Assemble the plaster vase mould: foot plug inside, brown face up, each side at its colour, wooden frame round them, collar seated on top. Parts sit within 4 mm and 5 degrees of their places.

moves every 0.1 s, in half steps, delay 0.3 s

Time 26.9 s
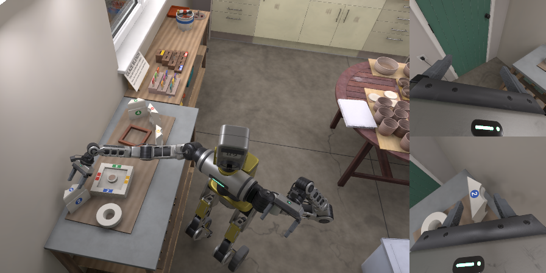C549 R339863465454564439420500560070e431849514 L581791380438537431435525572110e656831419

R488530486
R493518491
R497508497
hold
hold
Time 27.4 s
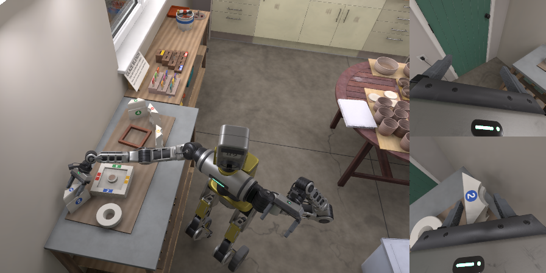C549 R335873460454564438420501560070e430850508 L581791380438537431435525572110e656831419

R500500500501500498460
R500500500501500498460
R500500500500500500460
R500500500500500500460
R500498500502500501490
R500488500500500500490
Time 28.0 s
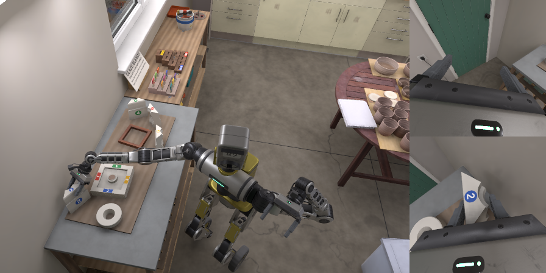C549 R335874460455564438420501560044e430850507 L581791380438537431435525572110e656831419

R503474499500500500490
R508448497
R517428496499500502500e499494508
R522414499
R528408501
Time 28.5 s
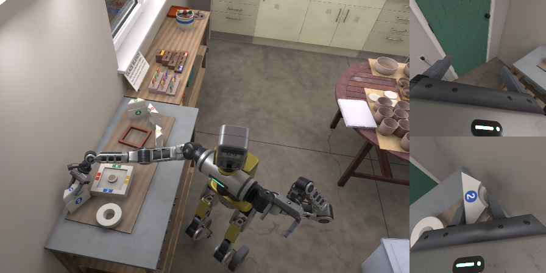C549 R335872459455565439420501560044e430849507 L581791380438537431435525572110e656831419

R533404505
R534404508
R532404511e495474513
R533406514e492472508
R529416512e491470505
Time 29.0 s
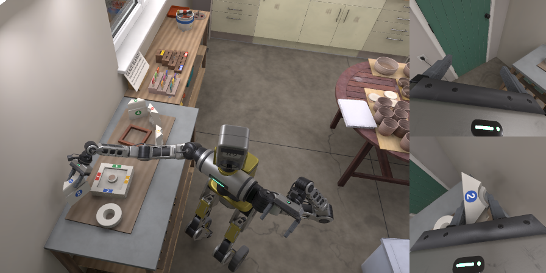C549 R342849459454565439420500560044e429845512 L581791380438537431435525572110e656831419

R524428510e493472501
R517448507
R509466504
R504484502
R502494501
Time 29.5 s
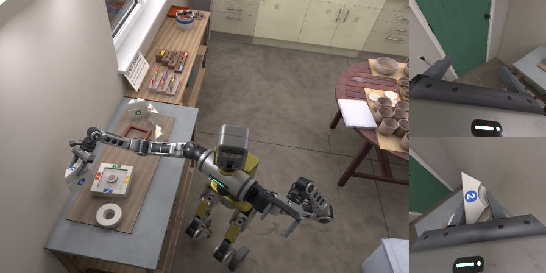C549 R350826463454565439420500560044e427837514 L581791380438537431435525572110e656831419

hold
hold
hold
B500500495
B500500485
B500500474
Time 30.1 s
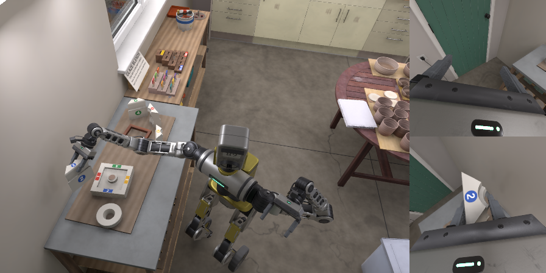C549 R351821463454565439420500560044e426835514 L581791380438537431435525572110e656831419

R501498503 B500500464
R501498503 L500500500 B500500455
B500500447
R501498503 B500500439
L500500500 B500500433
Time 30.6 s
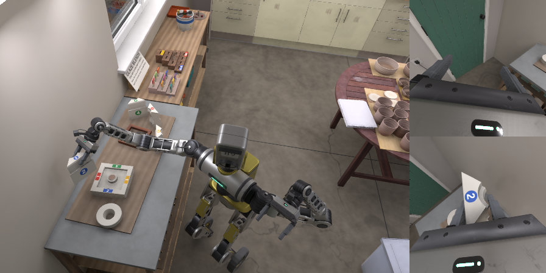C549 R351821478450565442425500566044e430835523 L575791378433537435440525576110e652831411

B500500428
L500500500 B500500425
R501498503 B500500423
L500500500 B500500423
B500500423
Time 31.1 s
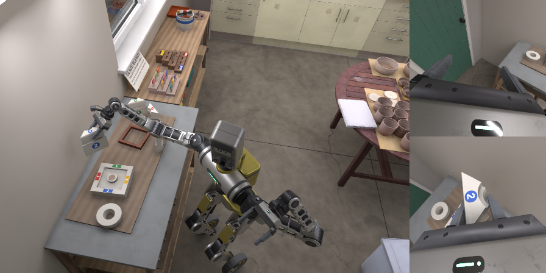C549 R359821525438564456442500582044e446835550 L551791374419537453460525588110e635830388

R501496498500502500500 B500500426
B500500430
B500500435
B500500441
B500500449
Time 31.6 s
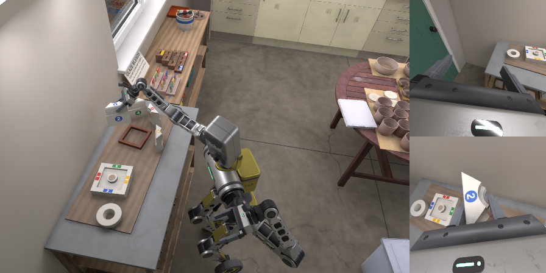C549 R383821578427565476469500595044e473835576 L523791378409537479488525596110e606830366

R499498497 L503500499 B500500457
B500500467
R499498497 B500500477
B500500488
R497498497499498502500
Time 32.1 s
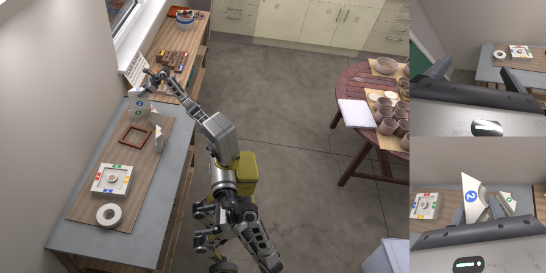C549 R410821611424565493491500600044e498835590 L503791385407537499509525596110e583830356

hold
L501500498
R502496501
hold
hold
